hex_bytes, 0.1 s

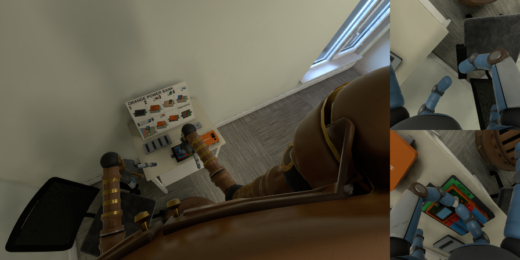R -31 1061 428, 0 100 0, -90 0 -45, 9, tips 0 -14 163, 132 0 168, 0 14 163, -132 0 169. L -368 978 232, 0 100 0, 45 0 -89, 26, tips 0 23 163, 146 0 157, 0 -23 163, -146 0 158. Base. Camera 1086, 0 87 49, 100 0 0

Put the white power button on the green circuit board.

800800800800800800F388007E581180080080080081A80D800800800800800800800800800DDF800800800800800800800800800800800800800800800
